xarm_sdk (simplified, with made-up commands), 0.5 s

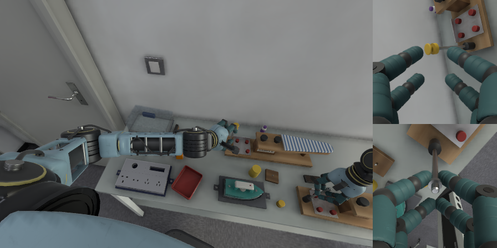R 467 -353 962, -8 6 -99, -67 -74 0, 4, tips 19 -10 131, 19 11 131, -19 7 130, -19 -6 130. L 512 20 1055, 74 -36 -57, -59 7 -80, 25, tips 19 21 131, 19 -21 131, -19 -21 131, -19 21 131. Base. Head 23 52. Camera 123 28 1569, 57 24 -79, 39 -92 0
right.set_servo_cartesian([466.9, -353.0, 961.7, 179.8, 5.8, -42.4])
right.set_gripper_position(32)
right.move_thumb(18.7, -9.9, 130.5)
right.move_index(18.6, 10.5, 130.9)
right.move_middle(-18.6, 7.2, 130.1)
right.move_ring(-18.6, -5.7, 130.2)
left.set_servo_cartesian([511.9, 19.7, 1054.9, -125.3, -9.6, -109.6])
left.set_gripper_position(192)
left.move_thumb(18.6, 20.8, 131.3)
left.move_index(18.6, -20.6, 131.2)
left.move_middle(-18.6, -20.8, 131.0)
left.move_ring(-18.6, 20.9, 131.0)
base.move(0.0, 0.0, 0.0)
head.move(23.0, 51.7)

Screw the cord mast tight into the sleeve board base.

right.set_servo_cartesian([463.1, -371.8, 962.2, 180.6, 5.7, 20.7])
right.set_gripper_position(127)
right.move_thumb(18.7, -16.7, 130.6)
right.move_index(18.6, 16.5, 131.0)
right.move_middle(-18.6, 15.1, 130.3)
right.move_ring(-18.6, -15.7, 131.2)
left.set_servo_cartesian([511.8, 19.9, 1055.1, -125.3, -9.6, -109.6])
left.set_gripper_position(195)
left.move_thumb(18.9, 21.2, 131.4)
left.move_index(18.6, -20.5, 131.2)
left.move_middle(-18.6, -20.7, 131.0)
left.move_ring(-18.6, 21.2, 131.4)
